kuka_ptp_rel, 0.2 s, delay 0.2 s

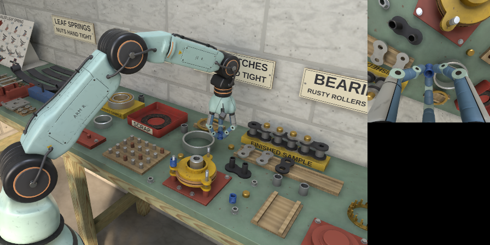R joints 21 32 70 4 67 -113, 543 -211 106, 1 -1 -100, -2 100 -1, 16, tips 0 -16 146, 15 8 146, -14 8 147. Torso joints 160. Base. Camera -337 -685 707, 71 51 -49, 59 -81 0

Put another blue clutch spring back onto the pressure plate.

PTP_REL {A1 2.46, A2 -5.73, A3 9.22, A4 0.69, A5 -2.98, A6 0.48}
GRIP(2.0)
